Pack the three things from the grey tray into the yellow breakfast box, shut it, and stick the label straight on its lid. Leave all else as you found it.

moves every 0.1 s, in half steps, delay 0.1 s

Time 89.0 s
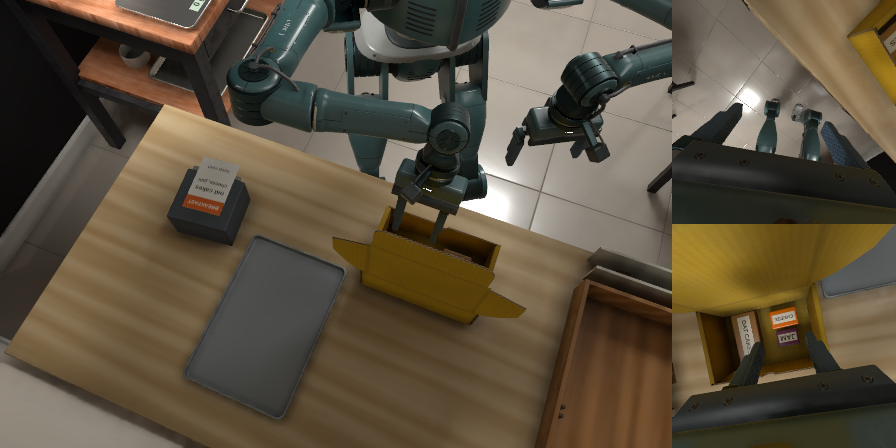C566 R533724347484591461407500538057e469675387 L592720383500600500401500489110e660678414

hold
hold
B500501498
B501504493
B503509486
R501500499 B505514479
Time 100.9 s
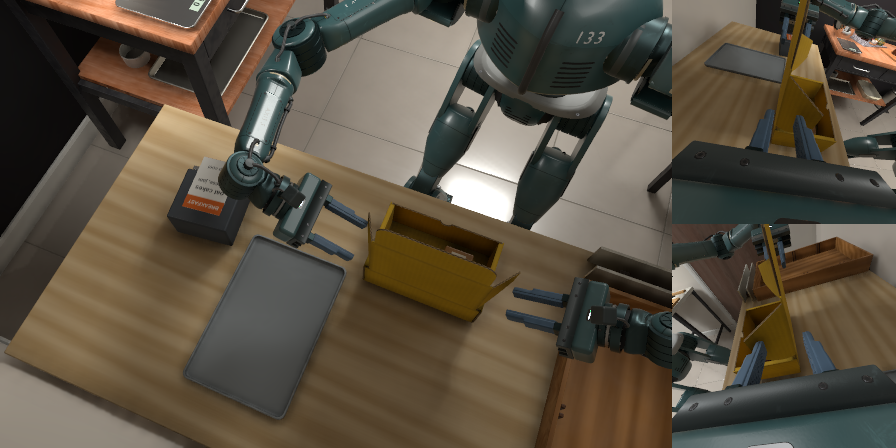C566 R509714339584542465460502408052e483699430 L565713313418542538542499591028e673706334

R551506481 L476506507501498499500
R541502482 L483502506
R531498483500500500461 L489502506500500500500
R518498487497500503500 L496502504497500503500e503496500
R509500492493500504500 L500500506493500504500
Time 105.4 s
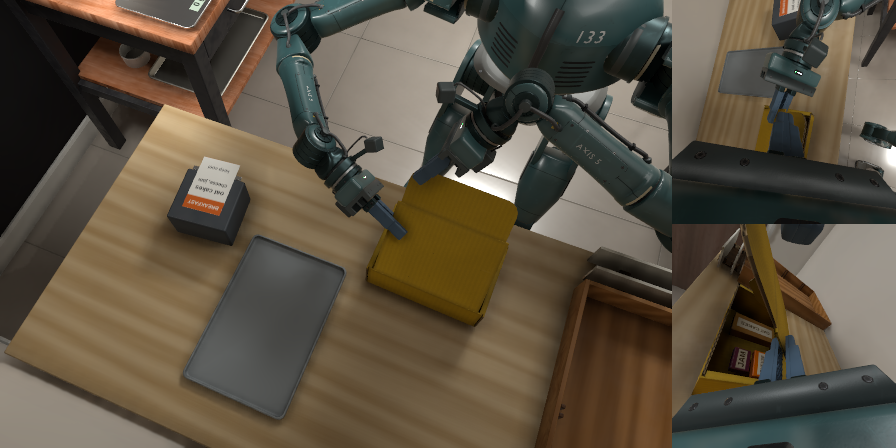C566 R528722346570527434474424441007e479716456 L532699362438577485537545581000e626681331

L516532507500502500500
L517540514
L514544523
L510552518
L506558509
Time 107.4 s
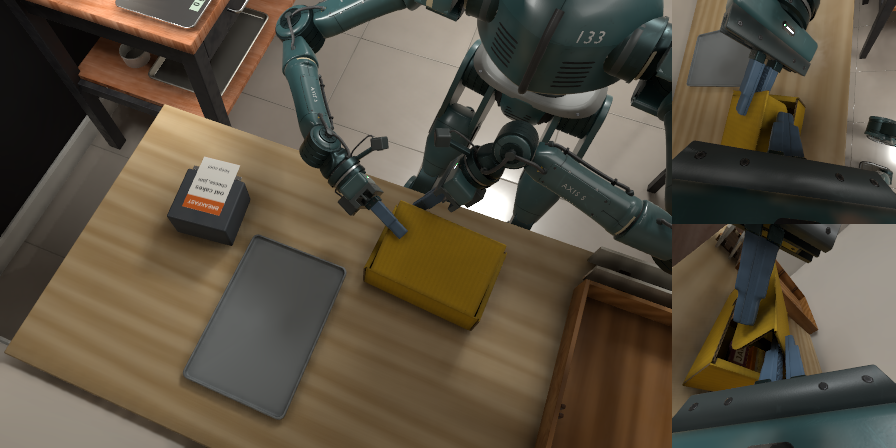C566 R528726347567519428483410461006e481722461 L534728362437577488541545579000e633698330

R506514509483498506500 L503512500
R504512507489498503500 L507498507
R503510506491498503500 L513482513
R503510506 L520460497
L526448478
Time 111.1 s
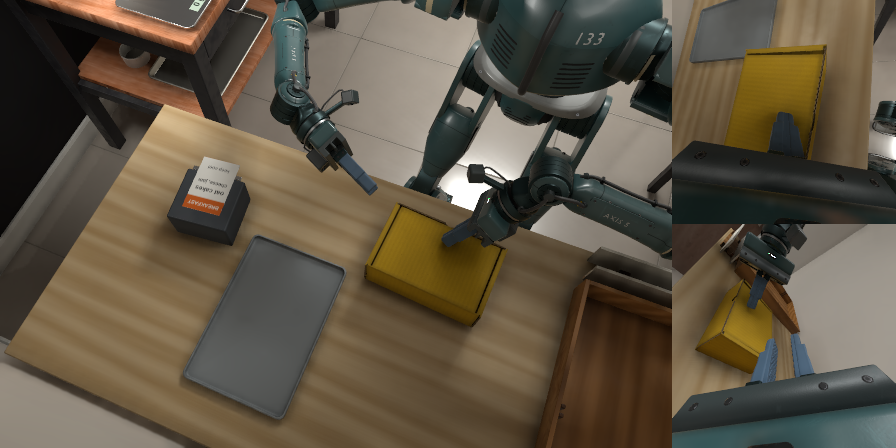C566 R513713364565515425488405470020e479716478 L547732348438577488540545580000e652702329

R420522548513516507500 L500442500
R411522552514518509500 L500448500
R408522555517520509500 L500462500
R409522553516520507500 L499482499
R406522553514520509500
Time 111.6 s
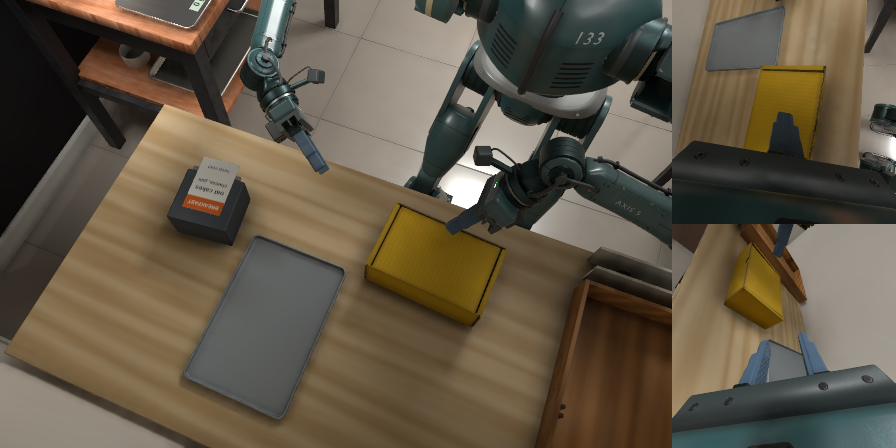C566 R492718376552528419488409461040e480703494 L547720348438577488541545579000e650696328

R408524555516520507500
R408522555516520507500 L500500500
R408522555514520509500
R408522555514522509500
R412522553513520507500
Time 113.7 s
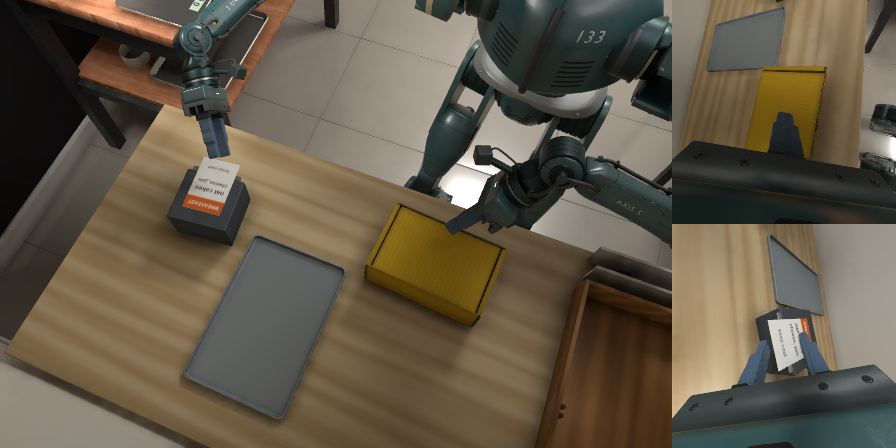C566 R442730390519552417484418445042e480701495 L547719348438577488541545579000e650695328

R496498484
R497500489499500501460
R500500497499500501460
R499498501500500500460
R499500501
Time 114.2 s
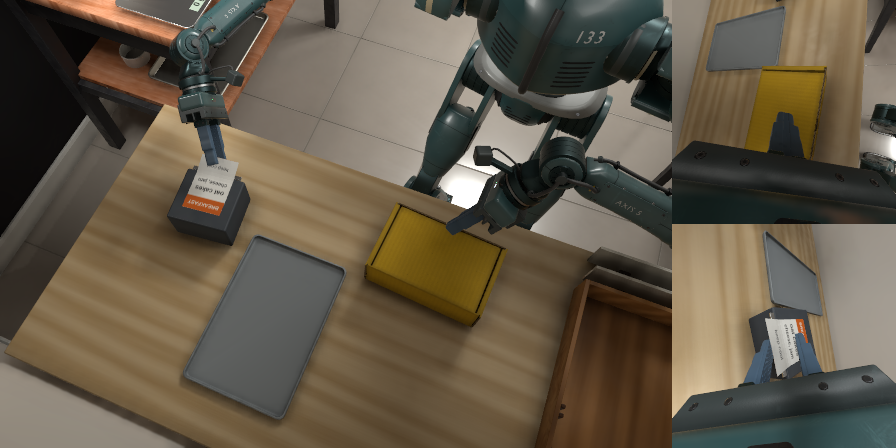C566 R441730388519552417484418445028e479704491 L547719348438577488541545579000e650695328

hold
hold
hold
hold
hold
hold
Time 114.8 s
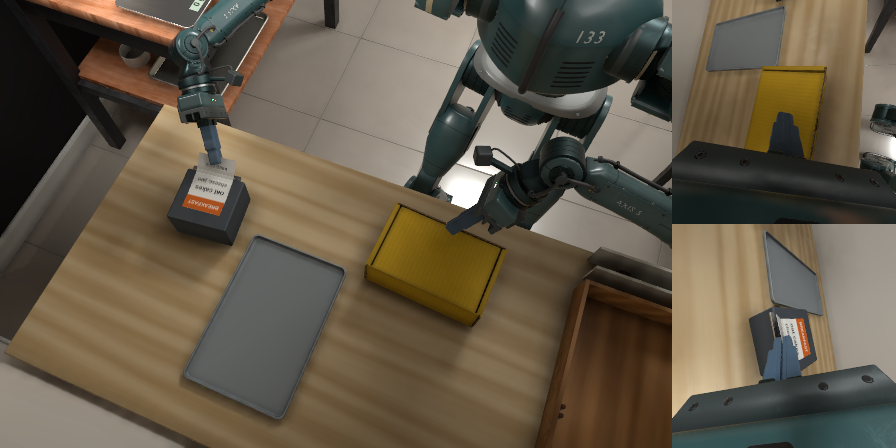C566 R441730388519552417484418445000e479704490 L547719348438577488541545579000e650695328

hold
hold
R500500503
hold
hold
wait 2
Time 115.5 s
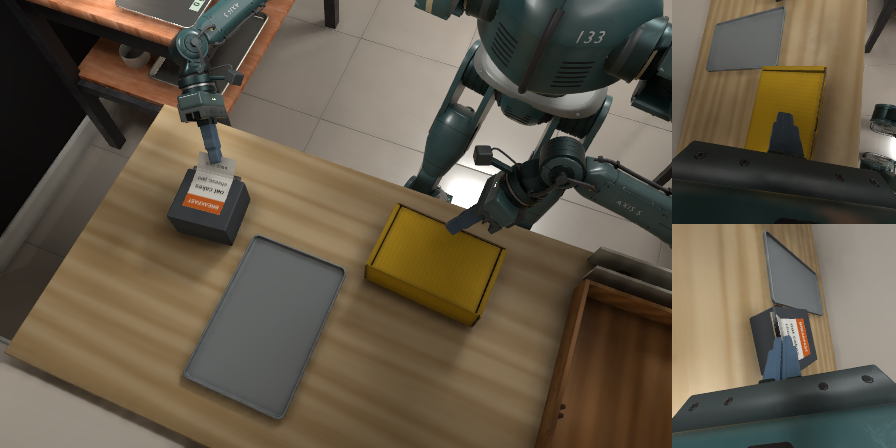C566 R441730388519552417484418445000e479704491 L547719348438577488541545579000e650695328

R500482497
R499460496
R499446496
R499442496
R500446497
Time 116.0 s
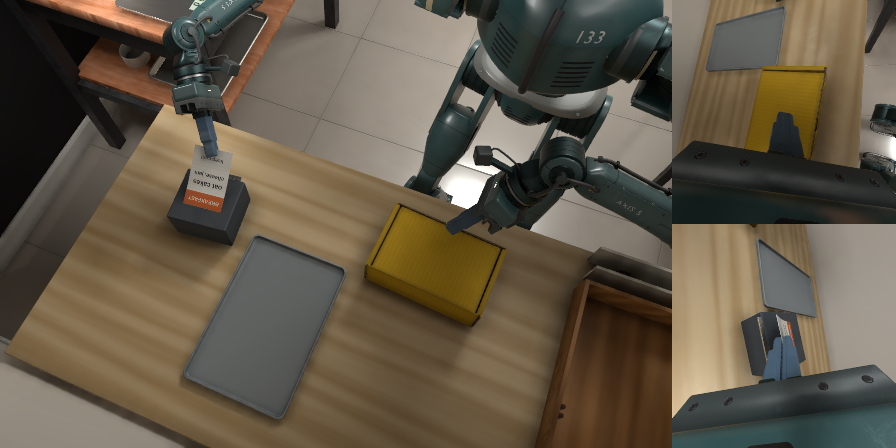C566 R441721387519552417484418445000e478703490 L547719348438577488541545579000e650695328

R501450499
R500444500
R499438499
R499446499
R500464500
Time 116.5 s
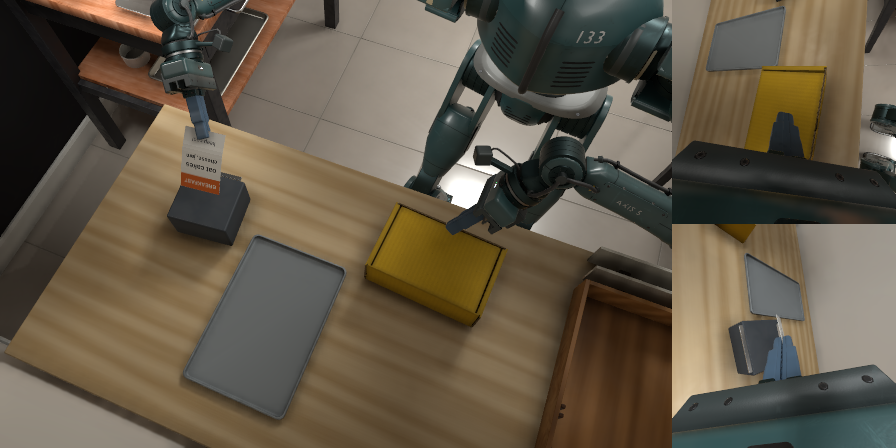C566 R440705387519552417484418445000e477700487 L547719348438577488541545579000e650695328

R500482500
R500494500
hold
hold
hold
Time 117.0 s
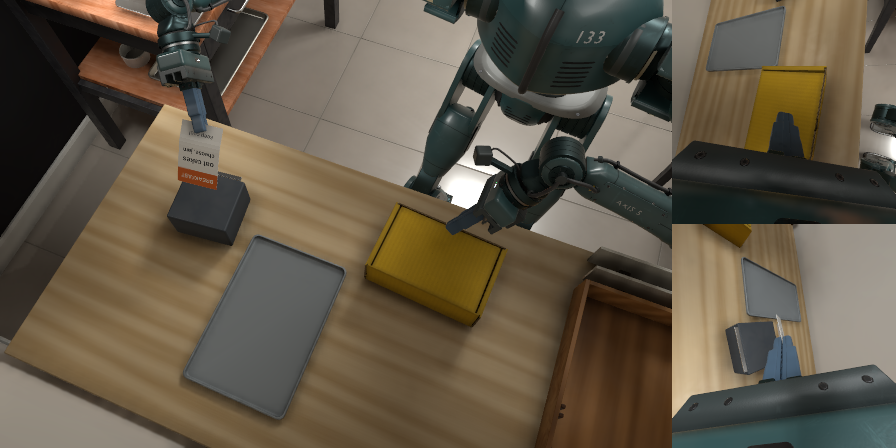C566 R441702387519552417484418445000e476699485 L547719348438577488541545579000e650695328

hold
R501502499
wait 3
B497501495
B488505481
B478509464
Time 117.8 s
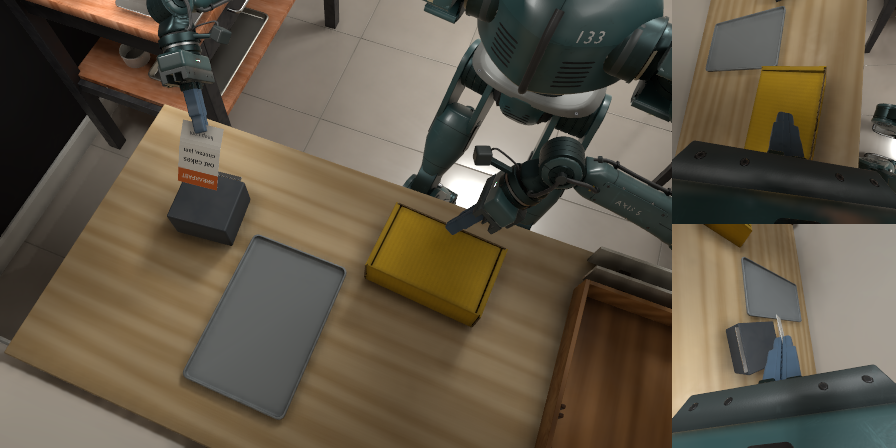C566 R441702387519552417483418445000e477699487 L547719348438577488541545579000e650695328

R501494504499500501500 B471512454
B472511456
B480508469
B492504486
hold
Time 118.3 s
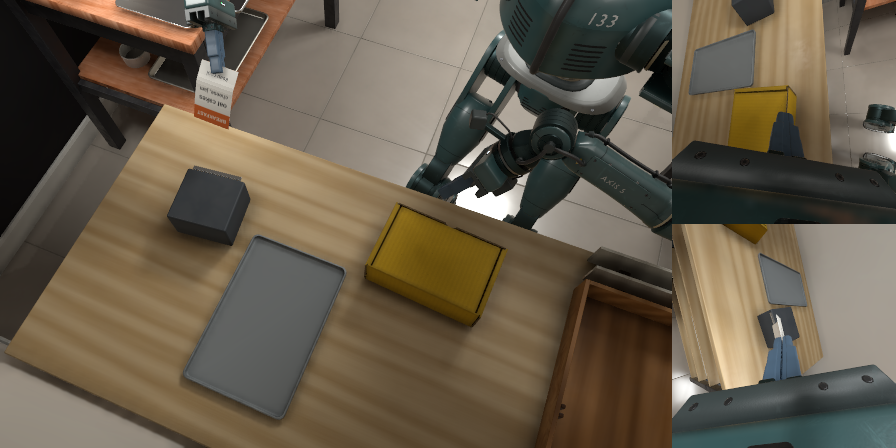C566 R446701421507552415476418448000e496699512 L545719366436577497552545573000e644695331

R499504496 L497502497500500500500
L500500500
hold
hold
R503500497 L501500496
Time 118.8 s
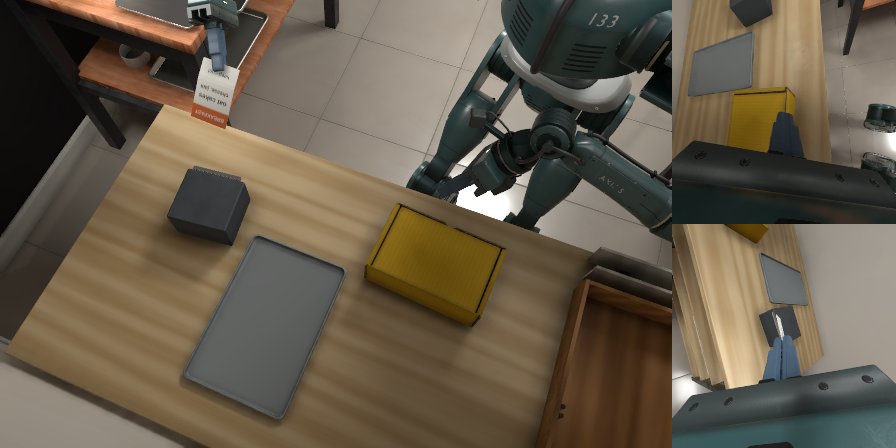C566 R446702420507552415476418448000e496699512 L545719366436577497552545572000e644695331

R518502487 L507502479503502497500
R538504473 L516504456504504493500
R560506455 L525504428506506489500
R574508444 L530506411507508487500
R581508440 L535508404509508486500
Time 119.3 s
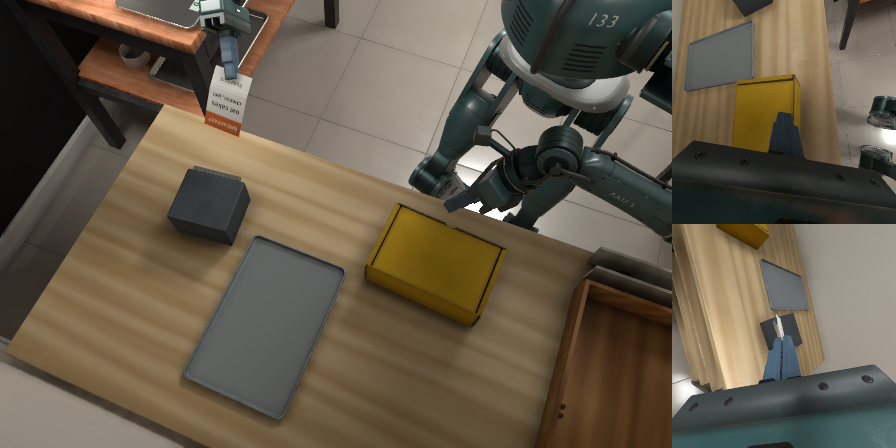C566 R454703414507552415476418448000e497699514 L548720356440580501556541572000e650695330

R582508438 L535506401509508486500
R582508438 L532506404507508484500
R582508438500502500500 L530506414506506486500
R584508437 L525504431504504490500
R585506438 L516502453503504494500
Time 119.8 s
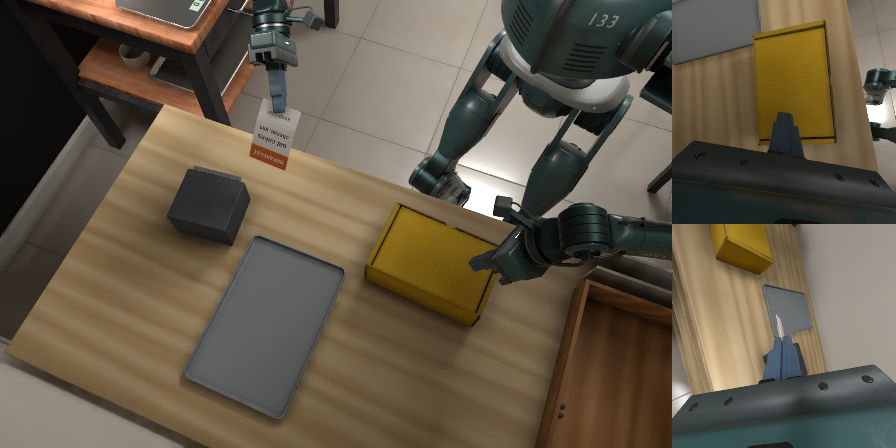C566 R476705397506552415476418448000e496701511 L557721331452587512566527570000e656695330

R585508438 L509502477
R582508438 L503500494
R582506438 L500500500
R584508437
R581508440
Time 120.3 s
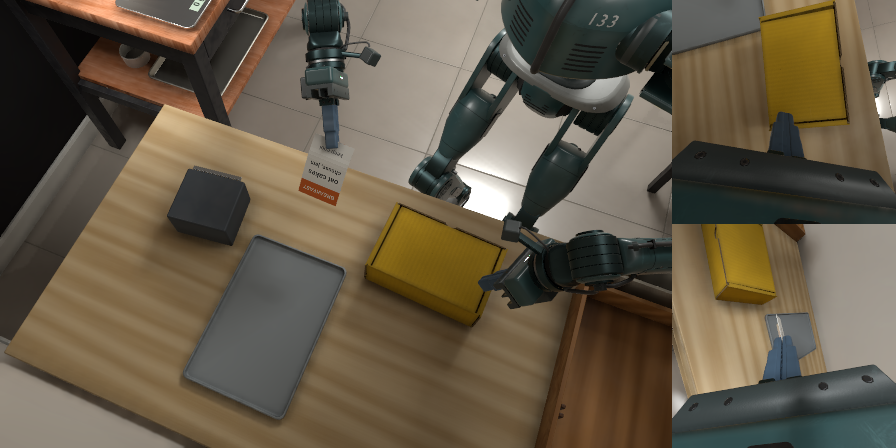C566 R500707379506552415475418448000e492707495 L559721324454588514568524569000e656694330

R582508438
R582508438
R585508438500502500500e512512410
R585508438e518508410
R582508438
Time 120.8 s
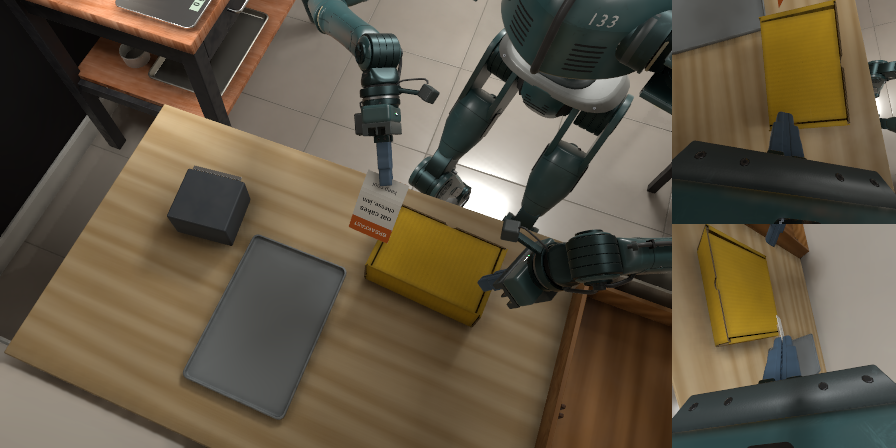C566 R522709362505552415475418448000e493712471 L559722324454588514568524569000e656694330

R578508443
R574508447
R557504458
R538504471
R518502487
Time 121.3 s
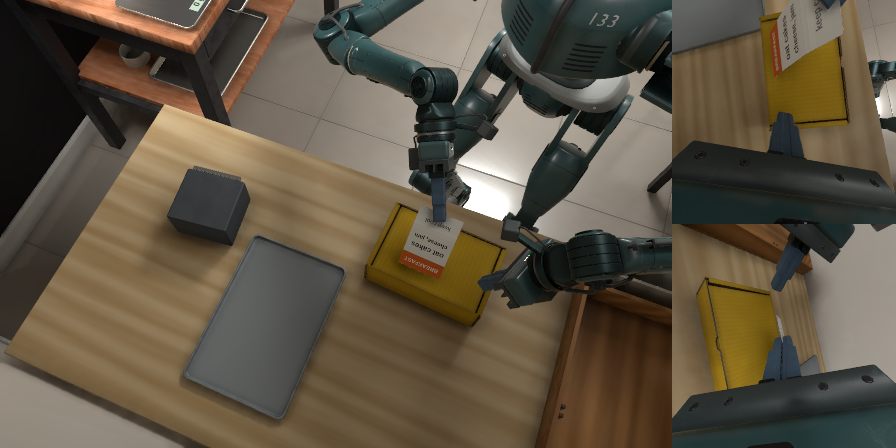C566 R543711346505552415474418448000e502715449 L559722324454588514568524569000e656694330

R506500497
hold
hold
R500514500500502500500e497504506
R503526500e500510506
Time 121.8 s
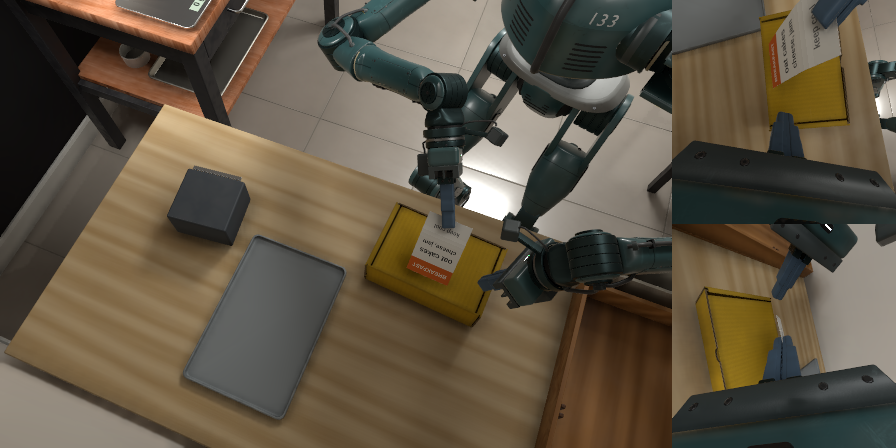C566 R545712344505552415474418448000e503715446 L559722324454588514568524569000e656694330

R503528500500502500500e503514506
R503526503 L497500500
R506526511 L482506507
R508526517 L463512517
R507528516 L446516522500502500500
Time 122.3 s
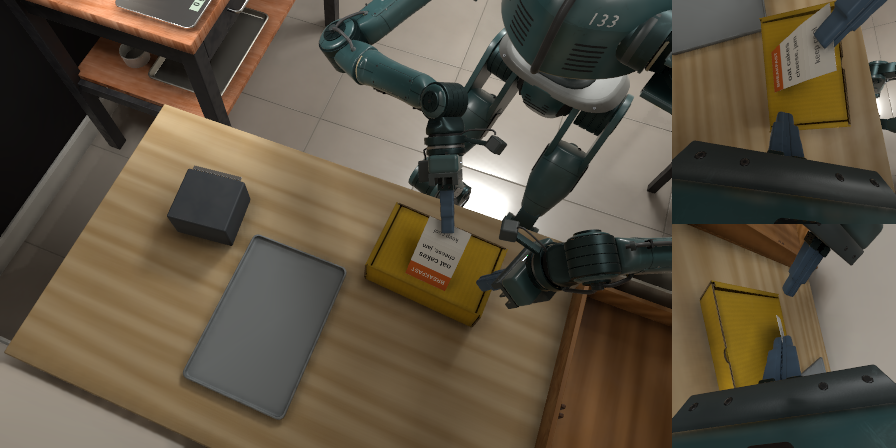C566 R546718345504552415474418449000e503719448 L558722324454588514568524569000e654695330

R508530514 L438518525e443498502
R506532511 L433520526500502500500
R504532510 L438520525
R501528507 L459532518
R501524504 L483538508
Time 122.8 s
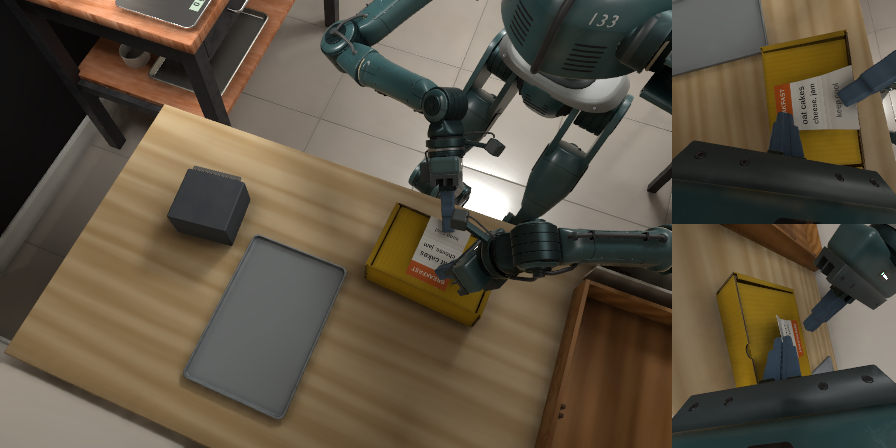C566 R548727349504552415474418449000e504724453 L541727332455588515569524568000e639695331

R503516500 L496532501
Re497496500 L500522500500502500500
R500500500 L500512500
hold
hold
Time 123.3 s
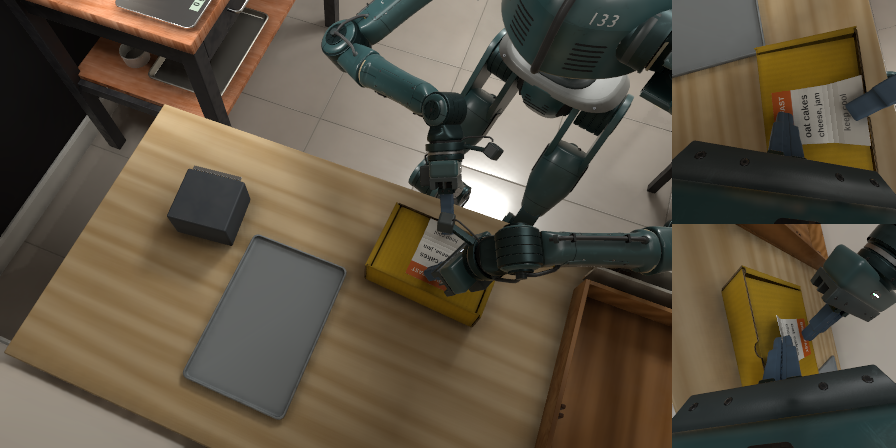C566 R548730349503552415474418449000e504726454 L538733333455588515570524568000e638699332

R499498499500500500512
R500496500500500500514
R506494511
R510492527500500500540
R503486540500500500540
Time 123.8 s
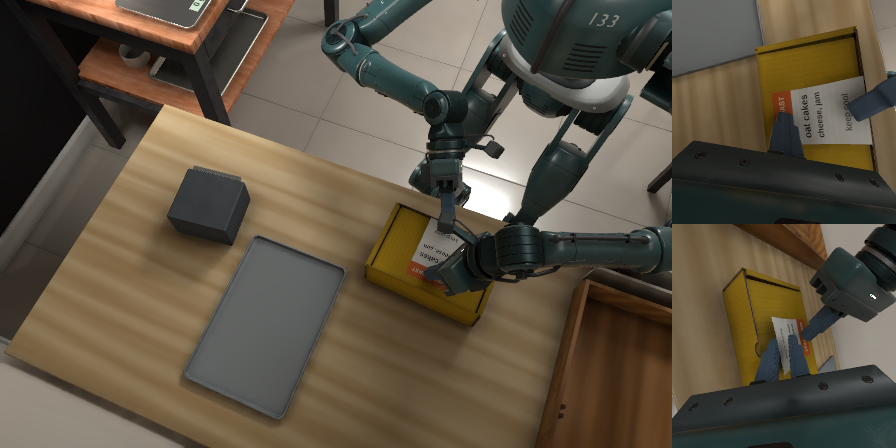C566 R549730350503552415474418449014e504726454 L538733333454588515570524568000e638699332

R491476548500500500537 L500508500
R471466554e470474546 L500494500
R452458553e463462559 L503480506
R447454552 L515478535
R453458549 L529492558
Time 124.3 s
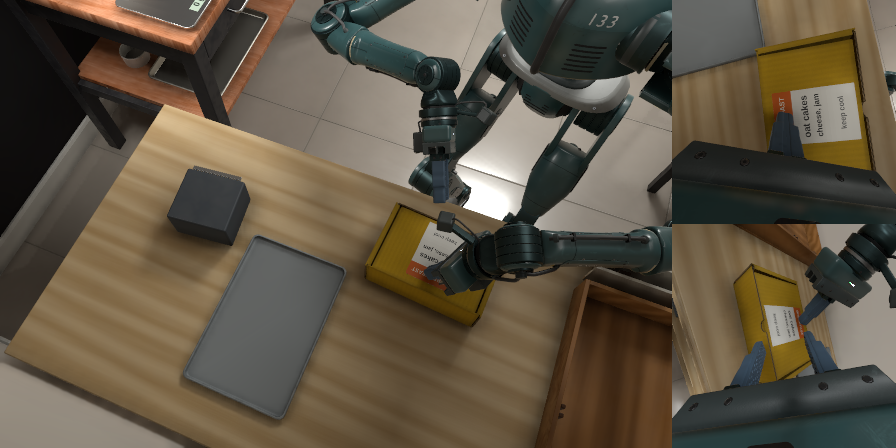C566 R544722364503552415474418449059e498721465 L538731333455588515570524568000e638698332

R464468538 L524512544
R473478524 L508524514
R486490511 L500522500
L499516499e503500500
hold
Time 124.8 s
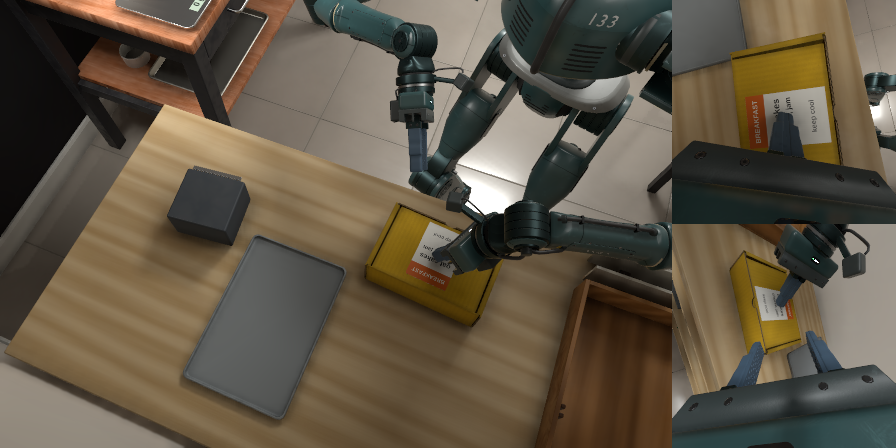C566 R535714373503552414474418449060e494715477 L543733342455588515570524568000e642700331

R499502499 L500508500
L500494500
L501480504
L515478533
L529492558
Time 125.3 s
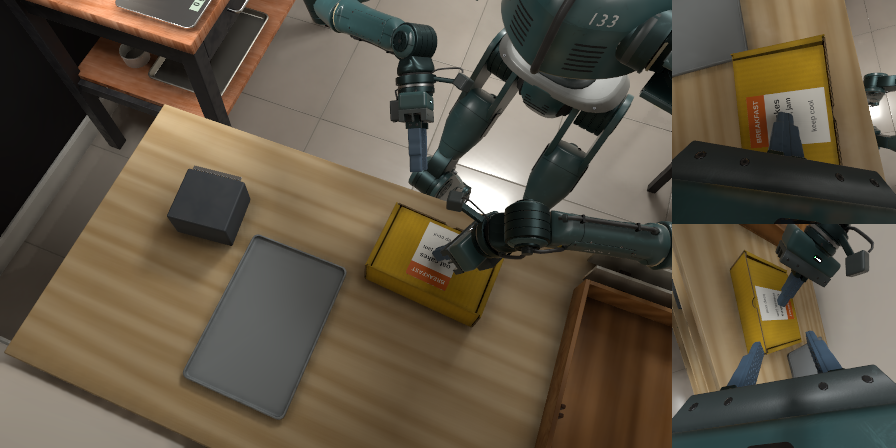C566 R535714373503552415474418449060e494715477 L543732342455588515570524568000e642698331

L522510545
L507522516
L500524500
L500518500
L500512500
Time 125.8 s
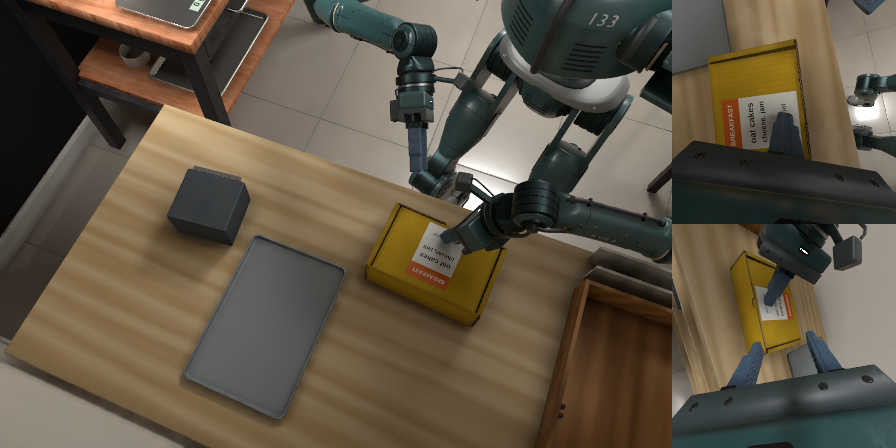C566 R535714373503552415474418449060e494715477 L547734350455588515570524568000e646699331

L500512500500500500500
hold
hold
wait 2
R497500497
hold
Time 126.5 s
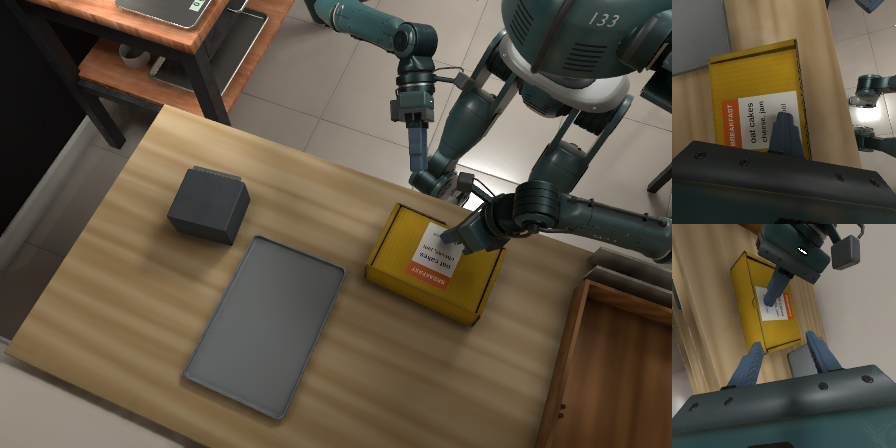C566 R535714373503552415474418449060e494715477 L547734350454587515569525568000e646700331

hold
hold
L501494499
L504474499500500497540
L517450492500500500540
L537440486500500500540
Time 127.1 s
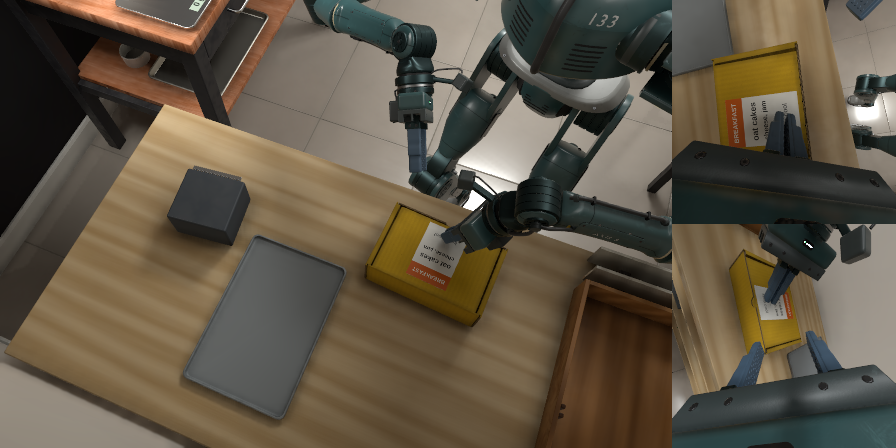C566 R535714373503552415474418449060e494715477 L548730350455588515570524568008e646699331

L552440479500500500540e544468496
L560444478500500500538
L561448476
L555458479
L540466483
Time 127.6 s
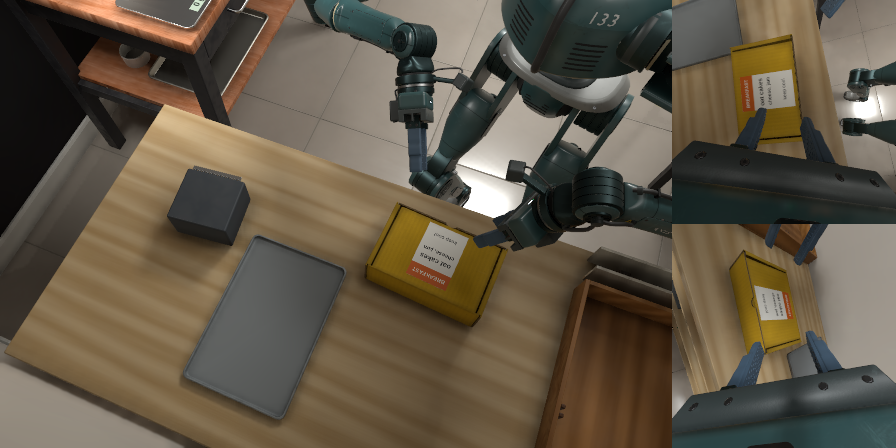C566 R535714373503552415474418449060e494715477 L563715344454588515569525568053e659692330

L528476489
L514488494
hold
hold
hold
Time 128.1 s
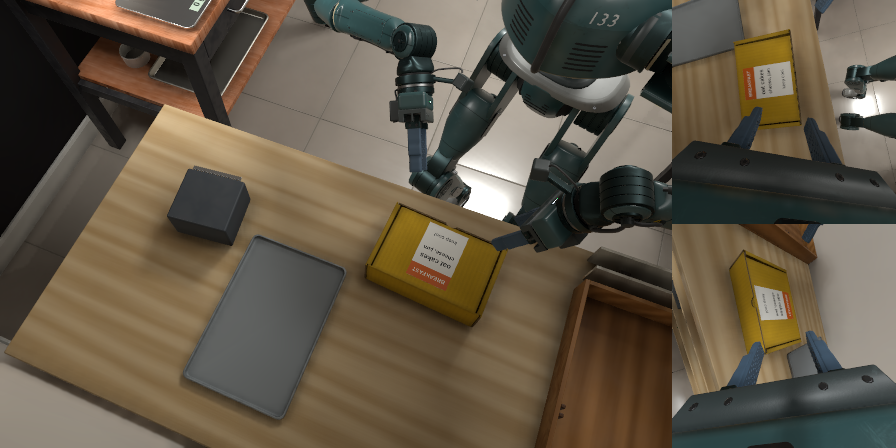C566 R535714373503552415474418449060e494715477 L568710342455588515570525567060e664690330

hold
hold
hold
hold
hold
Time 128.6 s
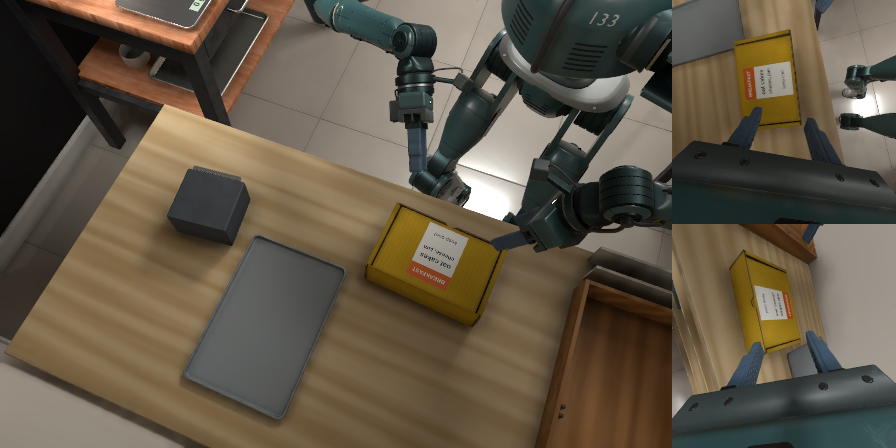C566 R535714373503552415474418449060e494715477 L568710342455588515570524568060e664690330

hold
hold
hold
hold
hold
